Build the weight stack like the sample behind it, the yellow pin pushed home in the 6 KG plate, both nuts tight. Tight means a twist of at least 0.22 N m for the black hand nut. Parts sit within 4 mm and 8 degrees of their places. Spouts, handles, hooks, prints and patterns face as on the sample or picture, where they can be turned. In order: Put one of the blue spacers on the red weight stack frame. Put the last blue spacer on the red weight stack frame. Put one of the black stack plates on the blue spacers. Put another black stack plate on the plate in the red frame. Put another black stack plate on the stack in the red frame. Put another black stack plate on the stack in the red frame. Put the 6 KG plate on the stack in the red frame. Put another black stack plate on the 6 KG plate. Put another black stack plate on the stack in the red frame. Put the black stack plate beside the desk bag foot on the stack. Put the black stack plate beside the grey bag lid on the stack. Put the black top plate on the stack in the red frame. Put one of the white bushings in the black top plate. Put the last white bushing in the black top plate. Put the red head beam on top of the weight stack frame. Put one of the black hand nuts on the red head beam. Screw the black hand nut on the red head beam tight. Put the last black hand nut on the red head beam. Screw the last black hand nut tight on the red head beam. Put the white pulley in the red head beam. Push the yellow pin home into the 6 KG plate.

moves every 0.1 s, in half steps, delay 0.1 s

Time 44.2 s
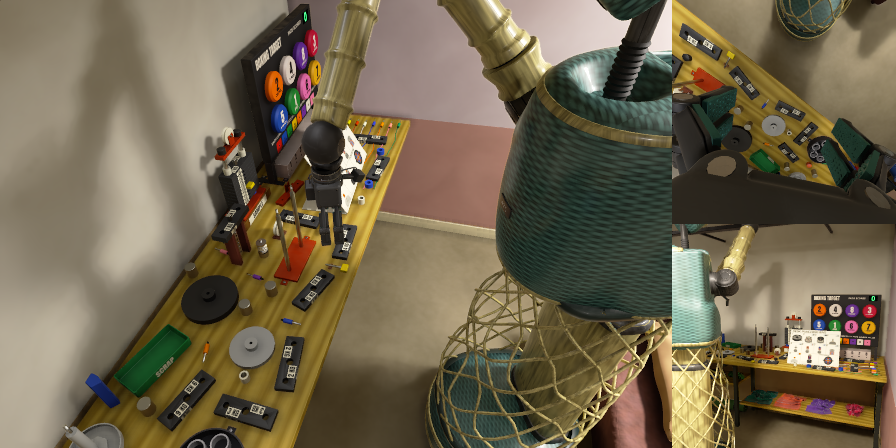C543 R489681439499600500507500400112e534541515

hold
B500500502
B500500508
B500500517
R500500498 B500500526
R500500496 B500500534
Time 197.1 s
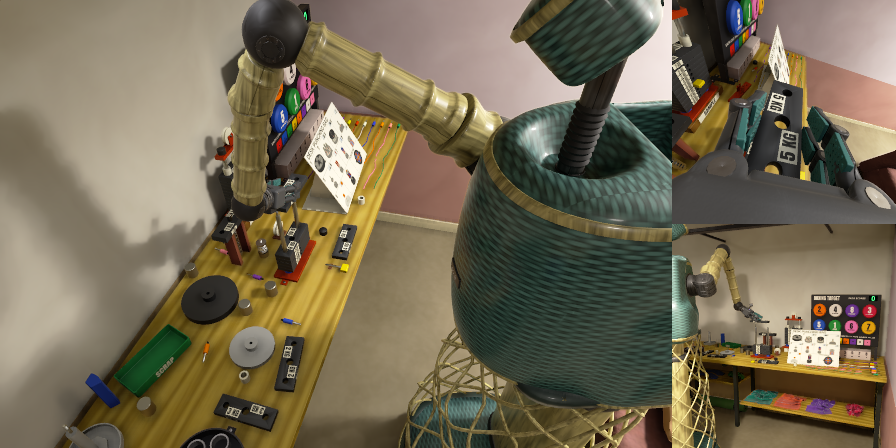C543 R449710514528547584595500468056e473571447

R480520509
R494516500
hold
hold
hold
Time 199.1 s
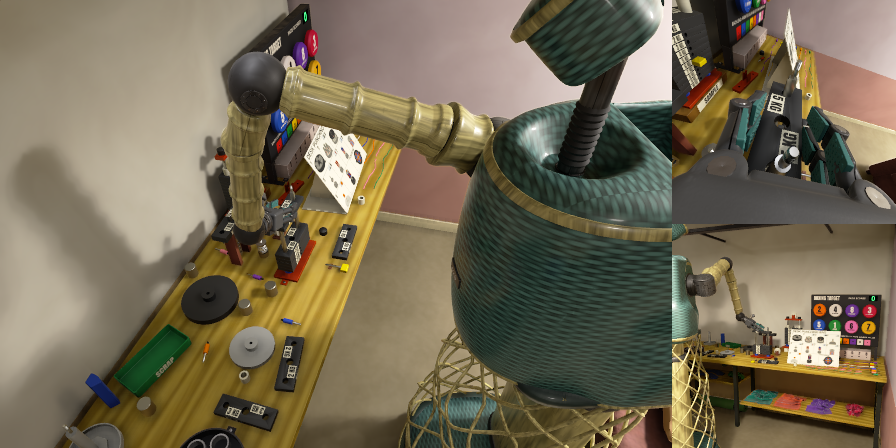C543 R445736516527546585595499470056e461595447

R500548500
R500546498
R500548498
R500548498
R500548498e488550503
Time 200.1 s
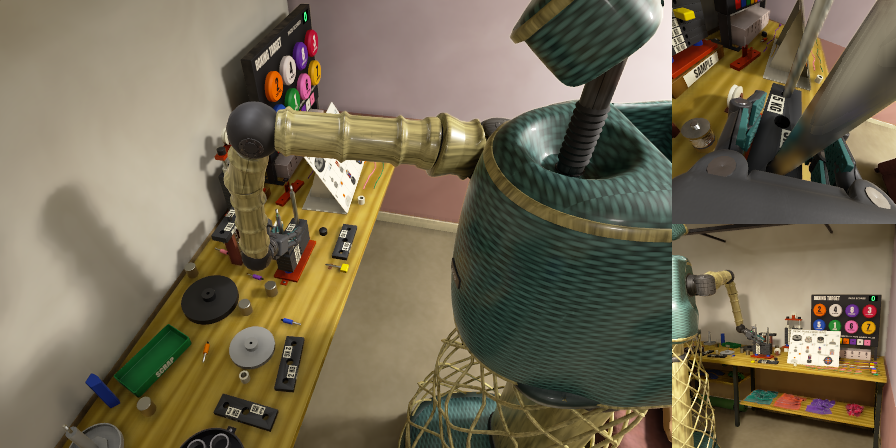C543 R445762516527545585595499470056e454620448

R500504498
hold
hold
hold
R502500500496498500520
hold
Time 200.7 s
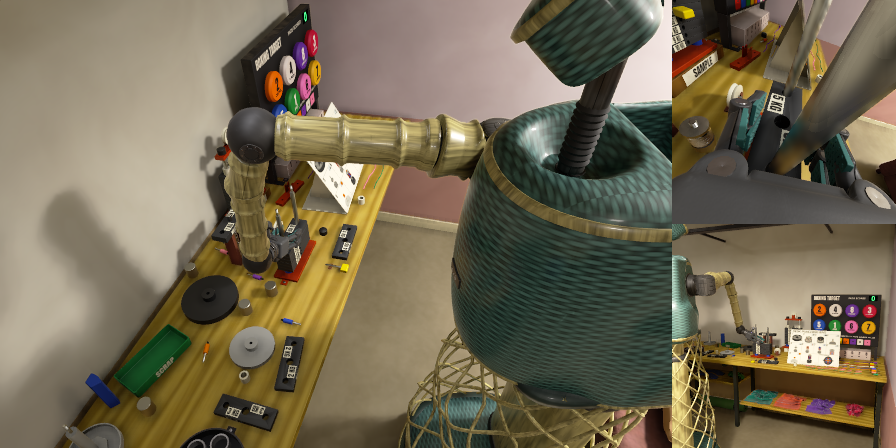C543 R445764516527544586595500470056e454623447

hold
hold
R498496492
R493490478
R488472461
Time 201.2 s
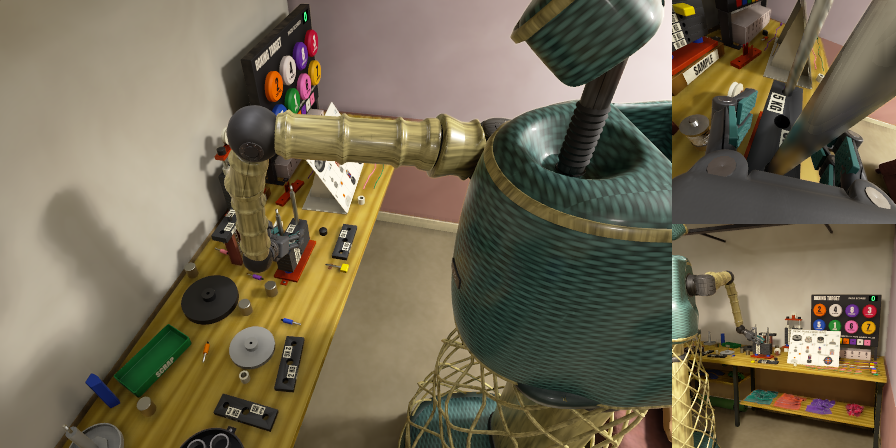C543 R445764516526545585596499471076e454622448

R484446449e509452478
R486416457e517424485
R493392482e526400495
R505380512500500500500e534390506
R518376537e539388516
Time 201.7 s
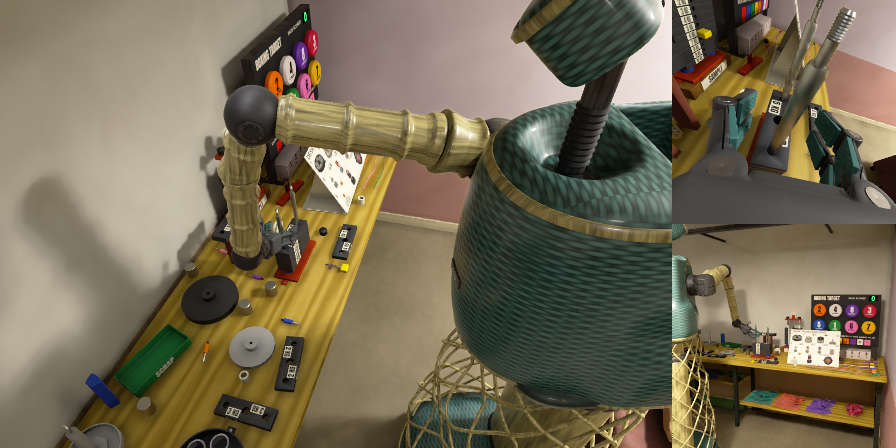C543 R441747506526546585596499471076e457605443

R532384550e543394520
R544396550500498500500e545404520
R556426541e537428512
R565462527e522460501
R573508518502500500500e500500492
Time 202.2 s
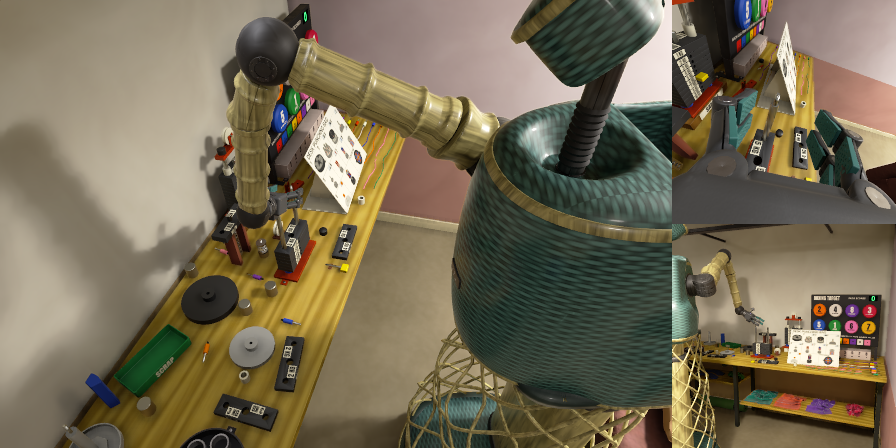C543 R451718517524546585596500473076e469578447

R582552512502498500500e479540489
R583584516e462572490
R577602522e454596496
R567612527e452614502
R561614531500498500500e455622510
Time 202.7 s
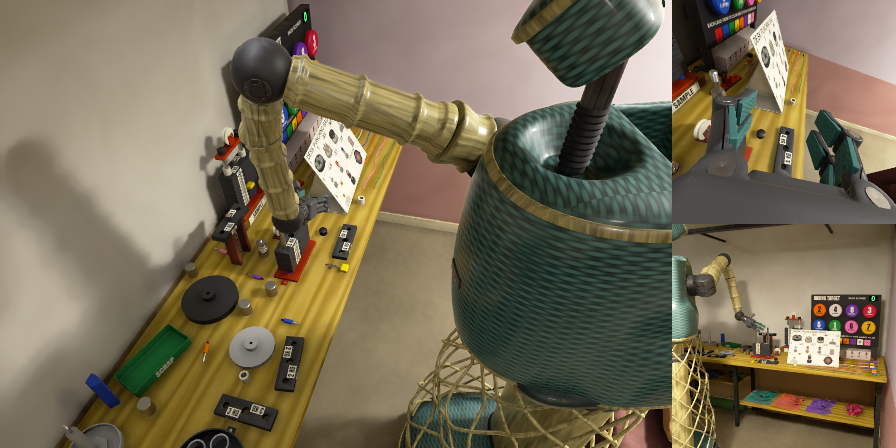C543 R472733522524545586596500474076e463591445

R555616533e461626514
R550618534e469630521
R542616534e477626521
R539614532e485624523
R527594523e493602524
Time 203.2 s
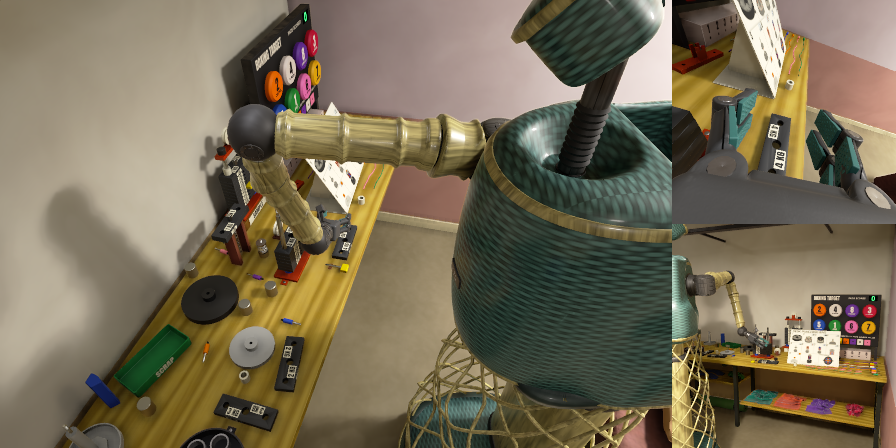C543 R486765531523545586597500474076e453625450

R515564513498498500500
R506534504
hold
hold
hold
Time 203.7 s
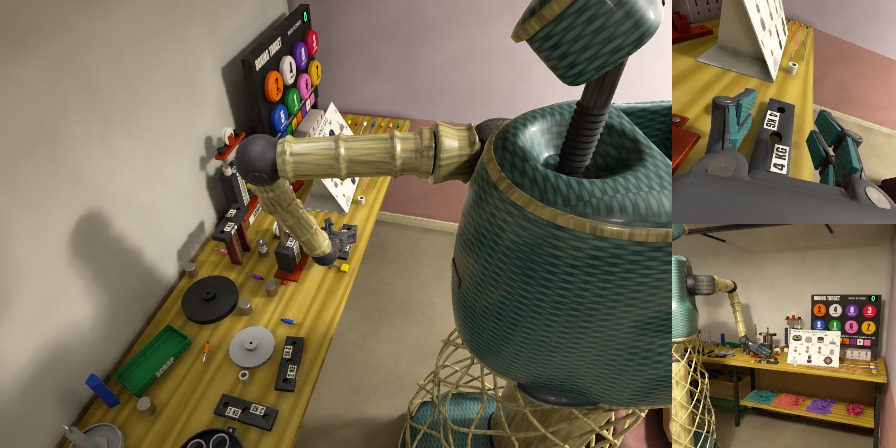C543 R490781535523545586597499475076e452642453

R500500500
R500508500
R500520498500500502500
R502534498
R500542500
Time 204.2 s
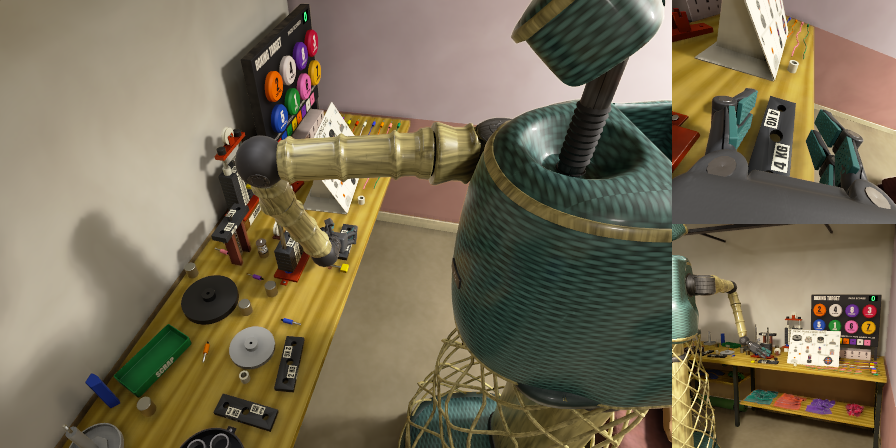C543 R490783535523546586597500475076e452644453

R500540500e502536506
R500530498e502526506
R502518498e502518506
hold
hold
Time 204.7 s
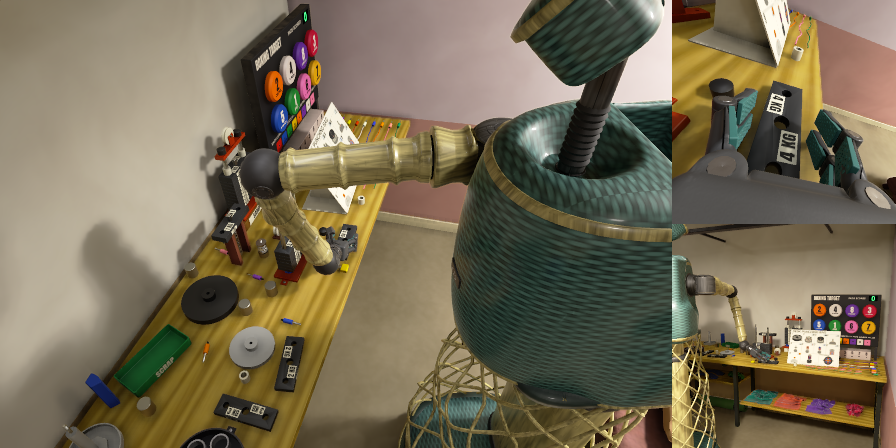C543 R490792535522546586597500475076e453652454

R500500500500500500460
R500500500500500500460
R500500500500500500460
R500498500500500500460
R500498500500500500490
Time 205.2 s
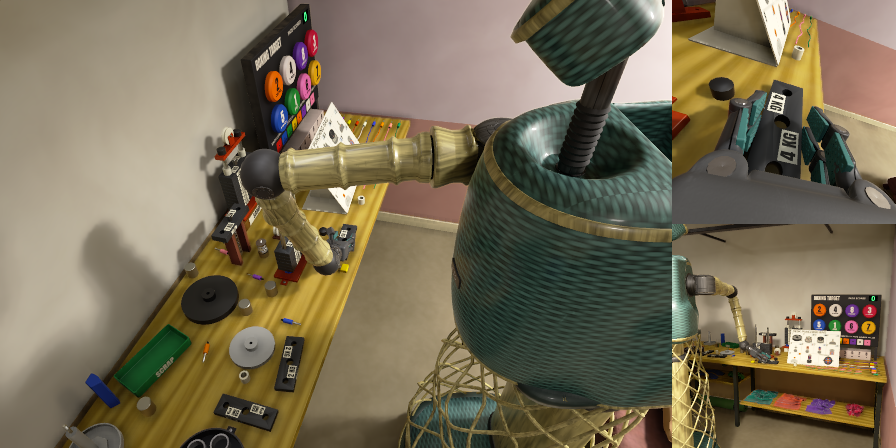C543 R490792535522546586597500475056e453653454

R500498500500500500490
R500498500500500500490
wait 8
R500482498
R496462498
R486430493
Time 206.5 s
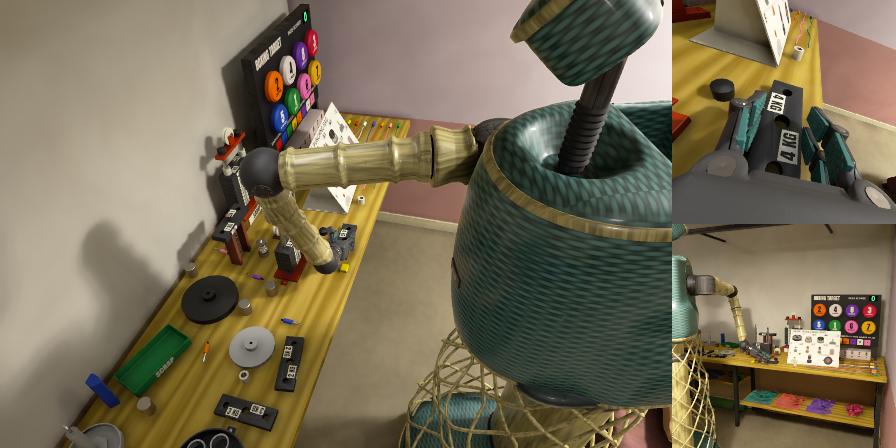C543 R490790535522547586597500475056e453652454

R479402483e499402486
R465384474
R457382470e511380484
R451384468502502500500
R454384466
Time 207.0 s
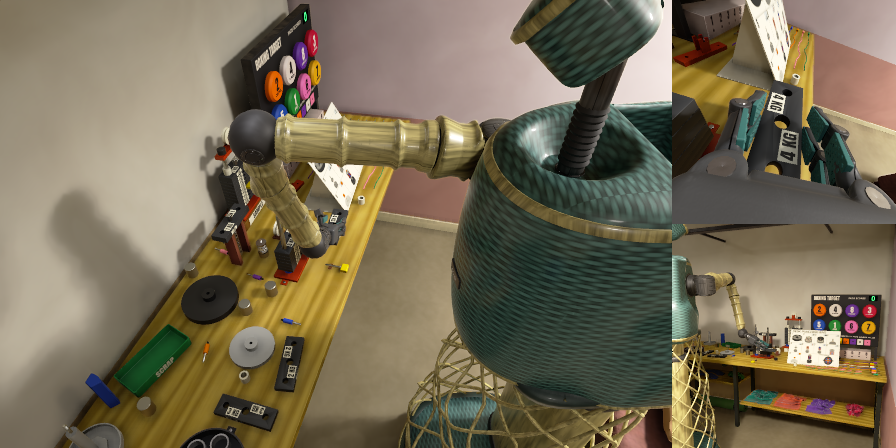C543 R482764529522547585597500475056e453626450

R458382462504502500500e529382481
R464382458504502500500e535386484
R466380460502502500500
R462380464502502500500
R449386472e548400494
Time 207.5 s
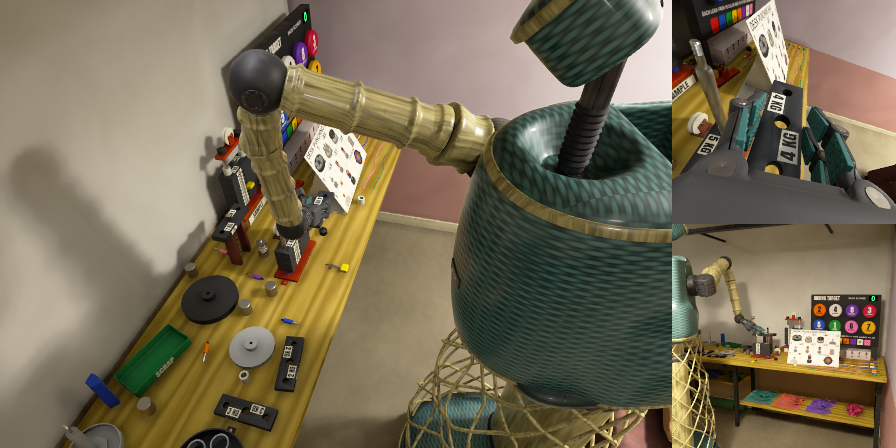C543 R471734520524547585596501473056e462593446

R435396479502502498500
R420410488502504498500
R412426494e525460511
R420454496e510486510
R440486497502500502500e494508506
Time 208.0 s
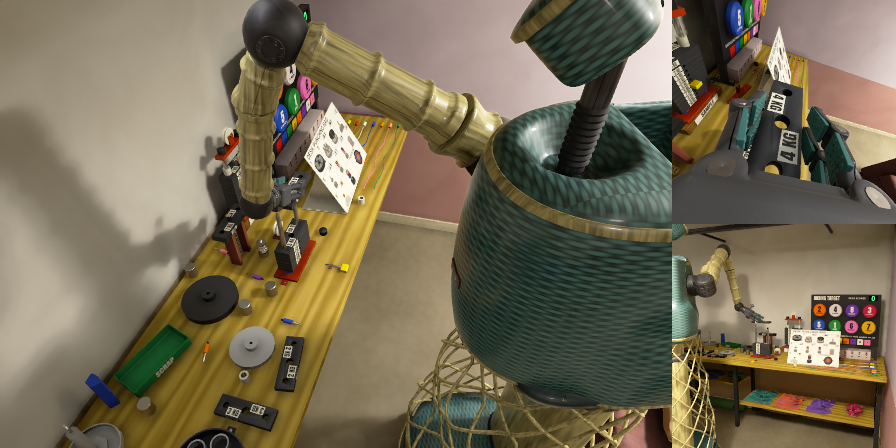C543 R452710516526546585596500471056e473572447

R464508498
R482518499
R496514498
hold
hold
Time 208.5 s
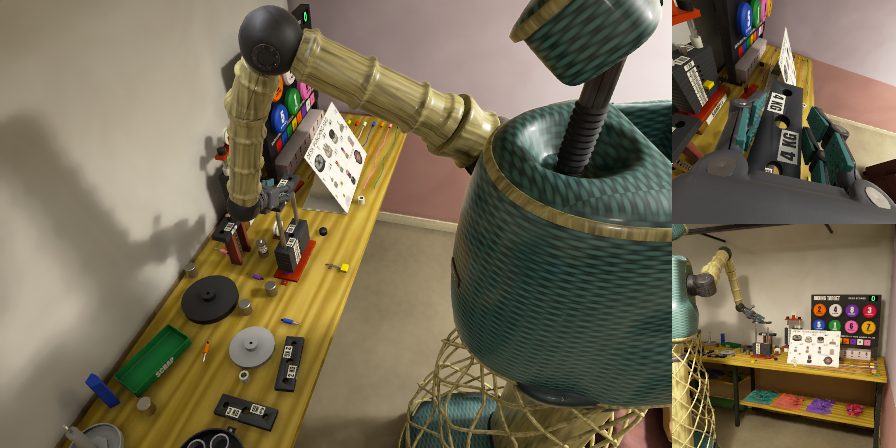C543 R445714516526546585596501471056e470575448

hold
R500496498502500498500
R500496498
R500500498
R502506496502500498500
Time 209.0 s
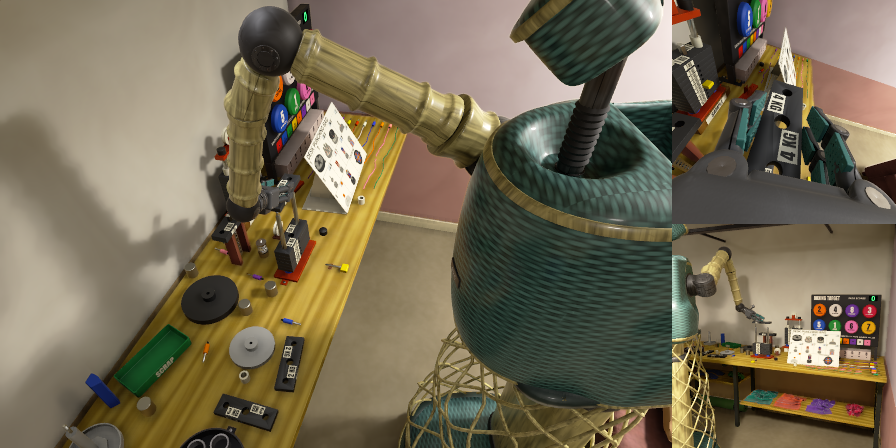C543 R445714516526546585596500471056e470576448

R502518496
R500528496
R500532498
R502534498e484534503
R502534498502500500500
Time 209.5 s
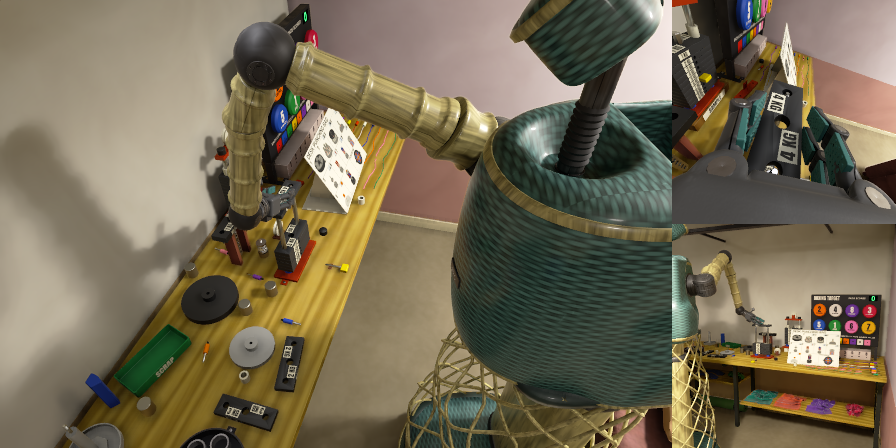C543 R445721516527546585596499470056e467582448

R502536496
R500542498502500500500
R500548498
R500548498
R500548498e482548505
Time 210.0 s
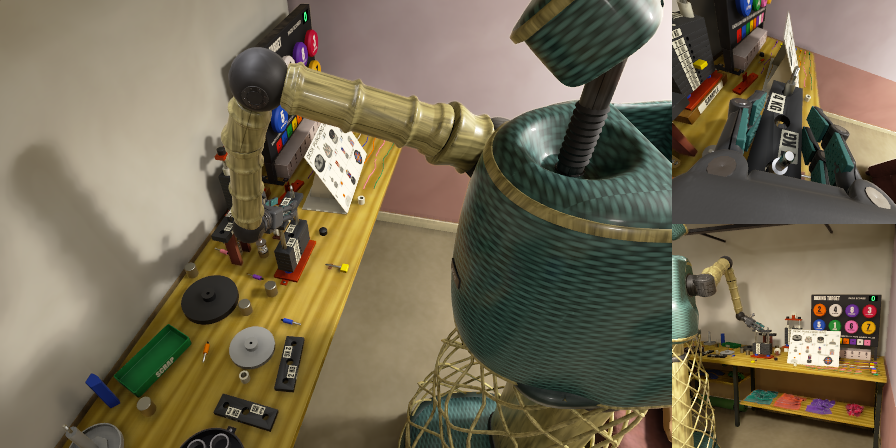C543 R445734516527545585595499470056e462593448

R500548498
R500550498
R500550498
R500548498
R502550500
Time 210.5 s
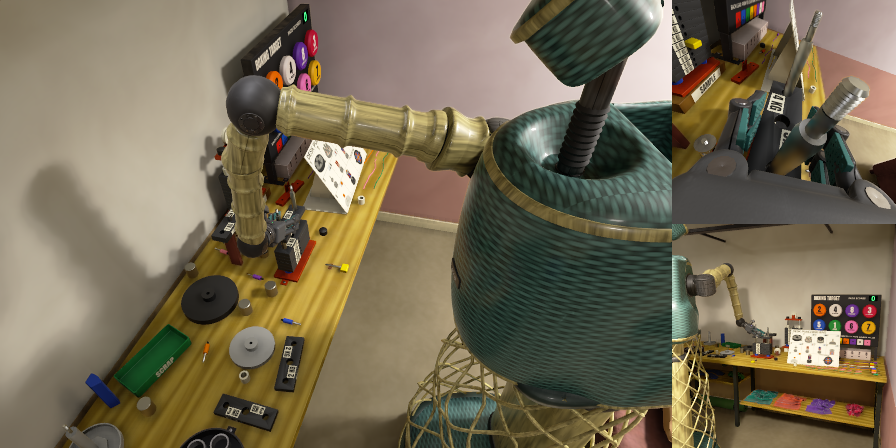C543 R445749516527545585595499470056e457606448

R500546498e490544506
R500536498500500500500e492538506
R500524498e494528500
R500510498e496518498
hold
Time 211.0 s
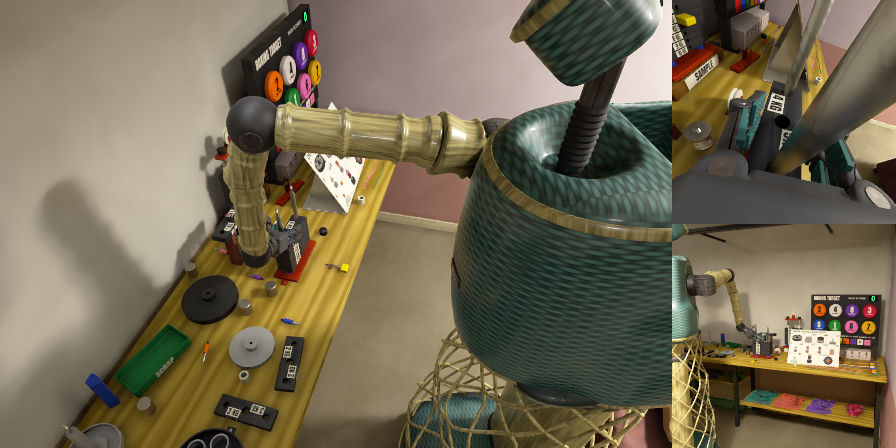C543 R445759516527545585595499470056e454617449

hold
hold
R502500500498500500520
hold
hold
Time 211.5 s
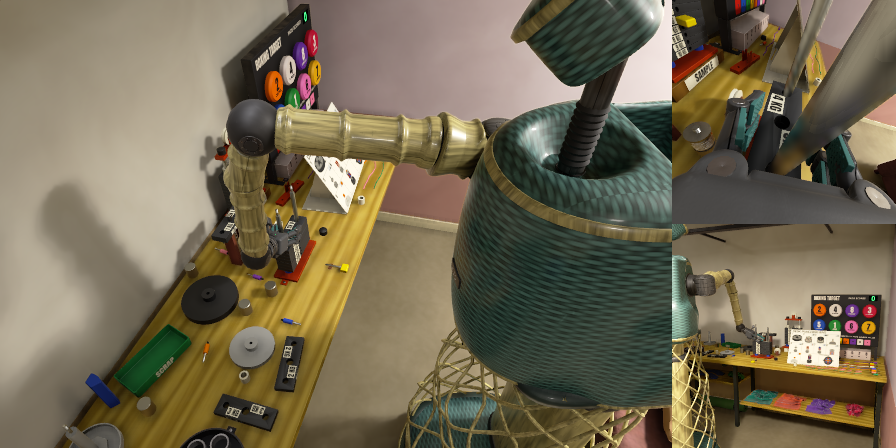C543 R445760516527544585595499470067e454619448

hold
R498498490
R493492474
R484480447500502500500
R476466417500508500500e507470474
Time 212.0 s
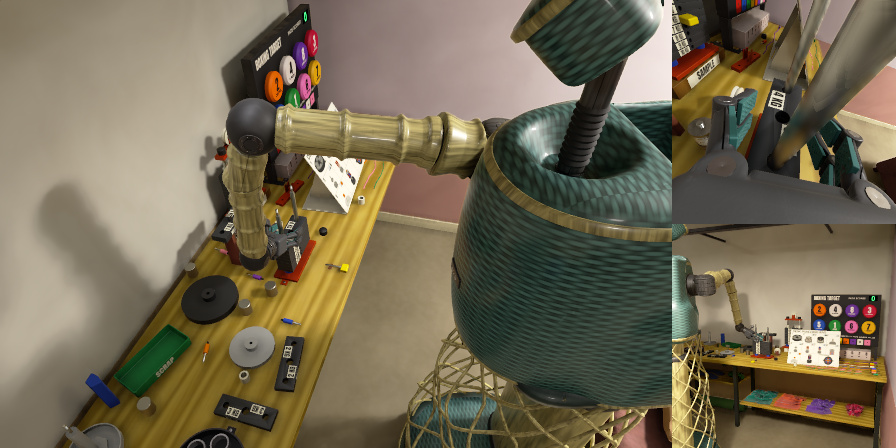C543 R444759513527545585595499470076e454618447

R469456392500516502490e509464476
R467452384500522502500e509466478
R468452378498528500500e505480480
R468456374498536500500e505486484
R472464373498542500500e499508488
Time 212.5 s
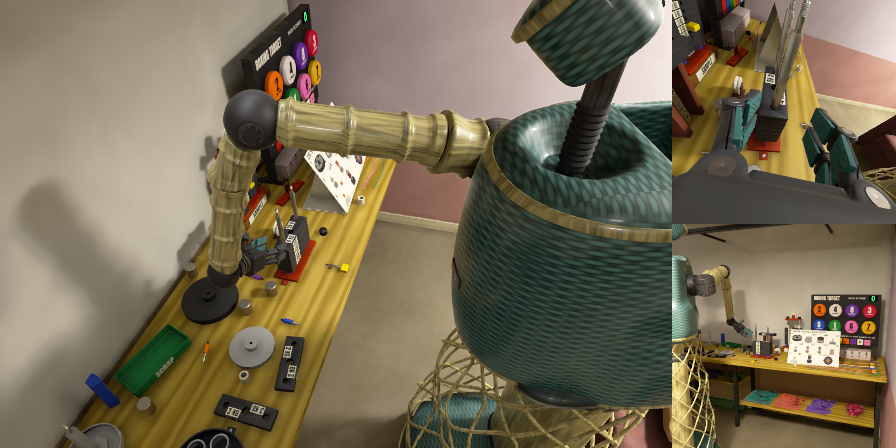C543 R435747483542546578588500453066e456610440

R472476369498546500500e495524488
R474496369498546500500e491544488
R476518367498546500500e489564483
R478538369500544500500e487586481
R482554375500542502500
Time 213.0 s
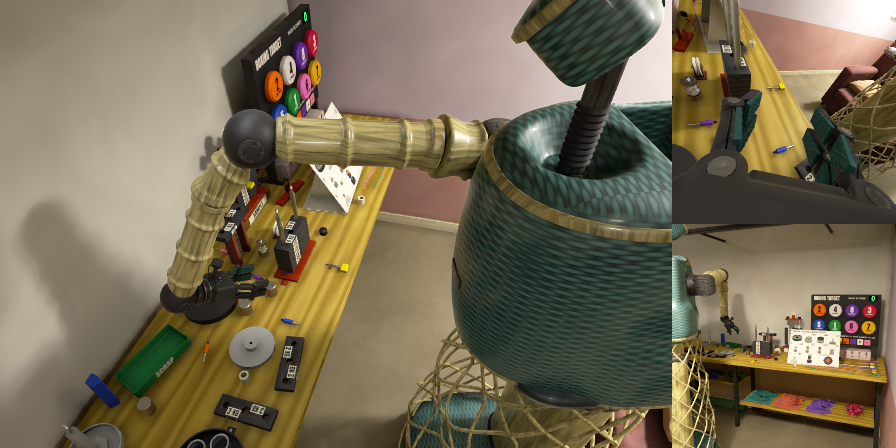C543 R428745448569548555562499422066e455618436

R484566379498542502500
R486572383498542502500
R488574383500544502500
R488572381500546502500
R486564377498552502500
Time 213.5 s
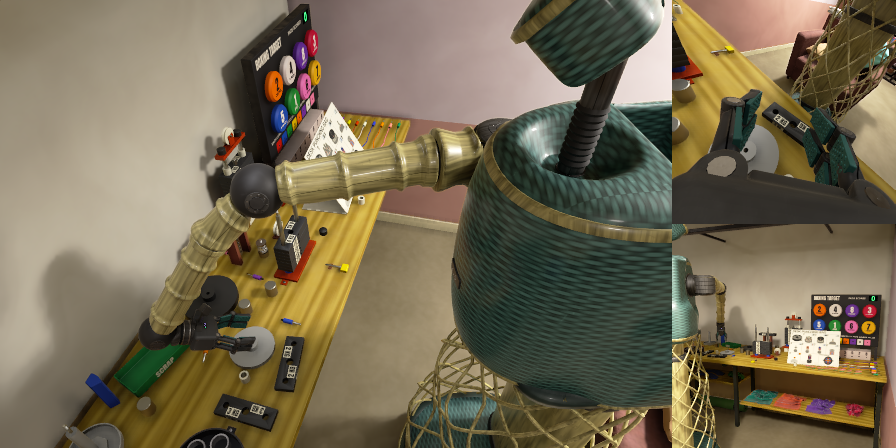C543 R422762416584549525528500404066e453645430

R482554373498558504500
R482546379500560504500
R483542391500558502500
R488540417500546502500
R492538454500528502500
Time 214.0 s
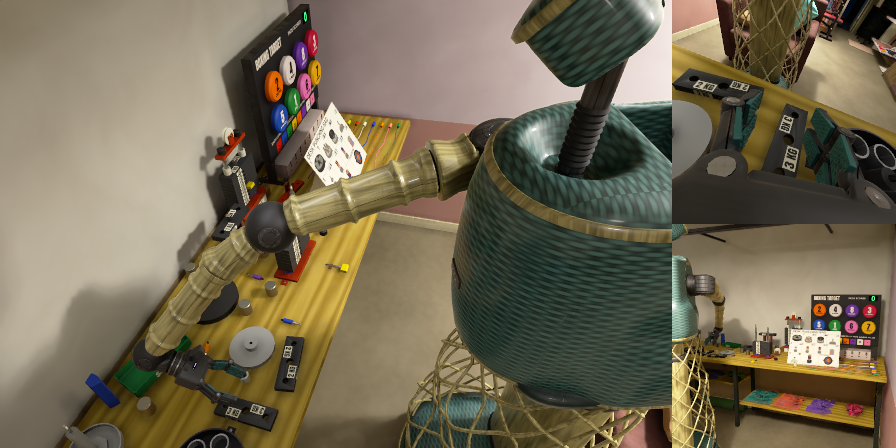C543 R417775385584551482479500402066e456669427

R497528482500514502500
hold
R500504500
hold
hold
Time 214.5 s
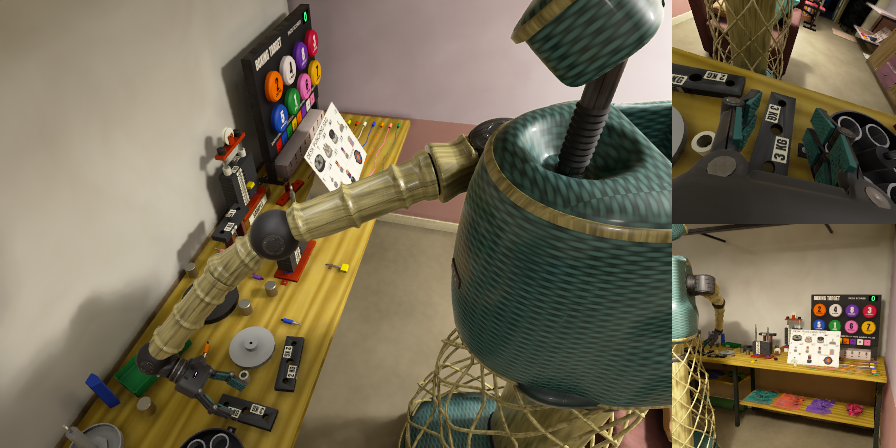C543 R416780381582552475471499404066e458675427

hold
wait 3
R502512500
R502526500
R502532500
R502532500
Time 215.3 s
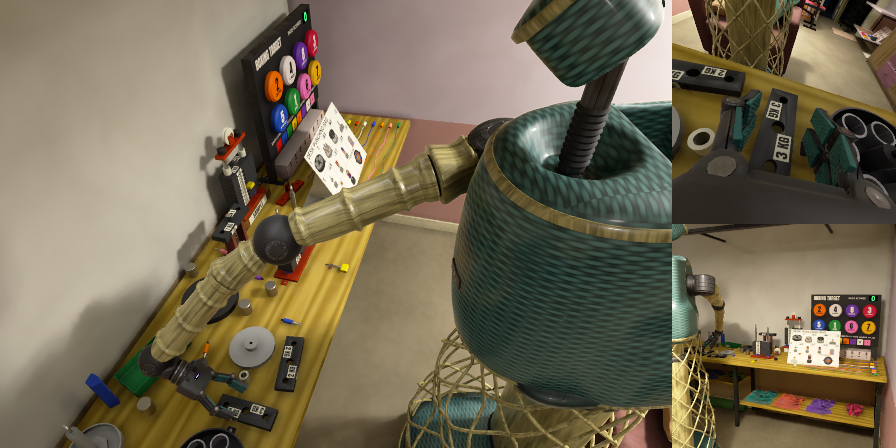C543 R417783381582552475471499404066e459679427

R502530500
R502526500
R500520500
R500518500
hold
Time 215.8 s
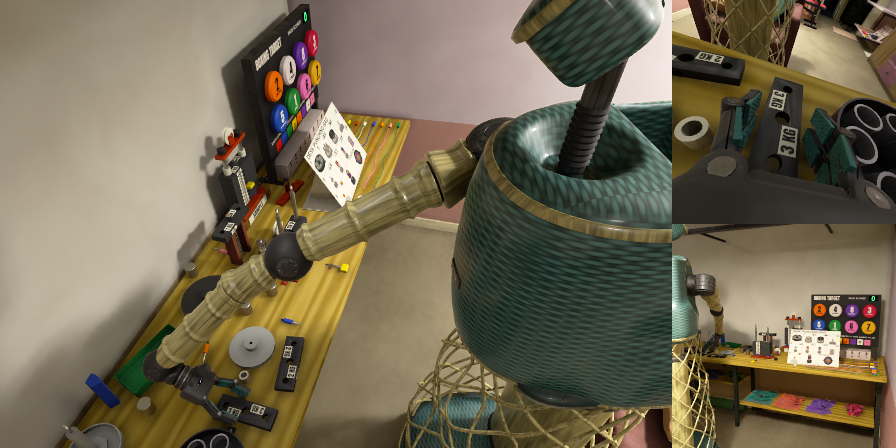C543 R417790381582552475471499404066e464691424

R500504500
hold
R502500500500500500460
R500498500500500500460
R500500500500500500460
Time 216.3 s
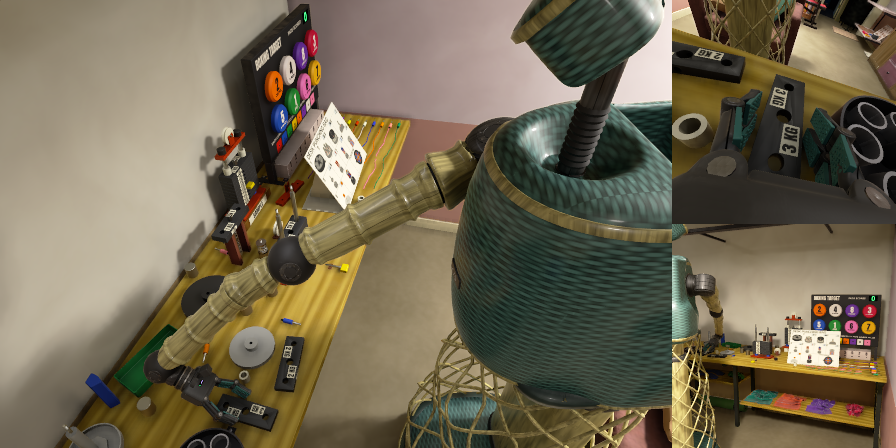C543 R417791381582552475471499404061e465694424

R502502500500500500460
R502502498500500500490
R502502498500500500490
R502502498500500500490
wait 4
R502486502500498500500
R504468510500496500500
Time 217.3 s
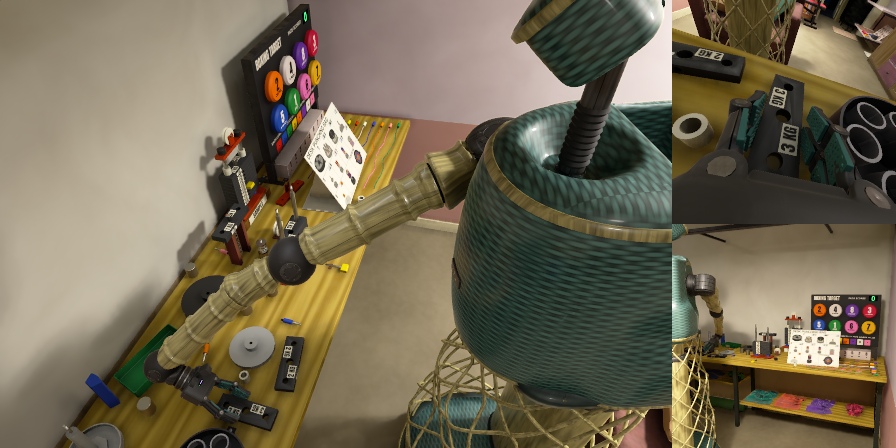C543 R417791381582552474471499404055e465694424

R506436532500490500500
R511412559500482500500
R514400583500476500500e460362544
R520406595500472498500
R523414603500468496500
